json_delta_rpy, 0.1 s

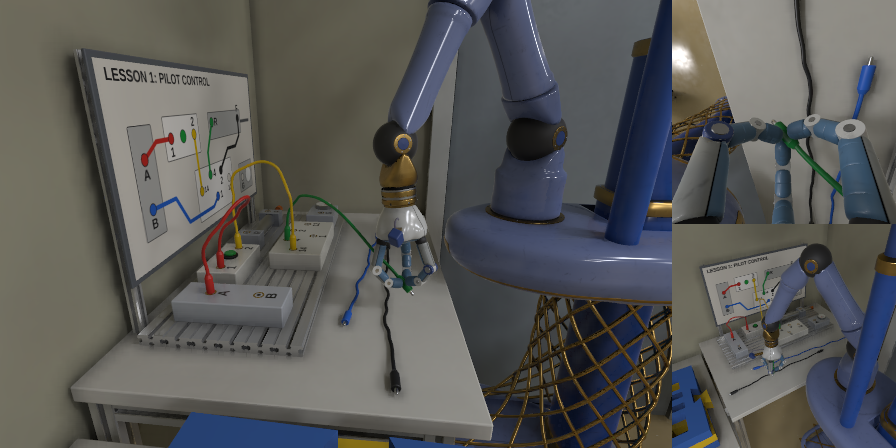R 328 231 54, -11 9 -99, 79 -60 -14, 10, tips 0 -10 130, 13 5 132, -13 6 132. Base. Camera 375 848 378, 12 -94 -32, -99 -12 -1

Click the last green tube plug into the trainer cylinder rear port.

{"arm": {"grip": 0.00}}
